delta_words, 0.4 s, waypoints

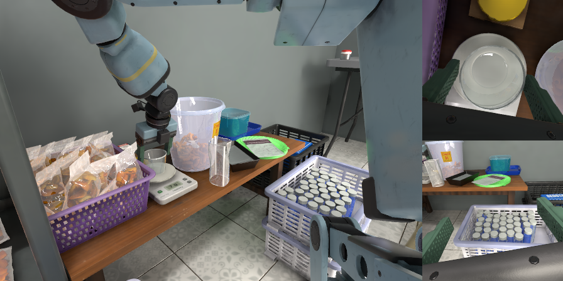R 688 265 552, -77 7 64, 62 -18 77, 110. L -179 317 672, -22 95 24, 72 -1 69, 83. Base. Camera 410, 0 37 93, 100 0 0

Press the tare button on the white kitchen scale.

R right 0 L right 1 up 4 near 2 B500500500
